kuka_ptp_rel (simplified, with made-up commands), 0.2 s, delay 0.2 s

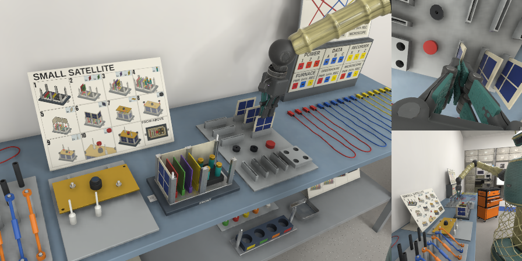R joints 138 55 19 113 -75 -55 -25, 643 -431 912, 0 0 -100, 89 -46 0, 2. Torso joints 657. Camera 333 580 1518, 42 -70 -57, -82 -56 9

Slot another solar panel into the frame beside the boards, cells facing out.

PTP_REL {A1 1.69, A2 0.09, A3 -0.18, A4 0.25, A5 0.93, A6 -1.15, A7 -0.45}
GRIP(0.0)
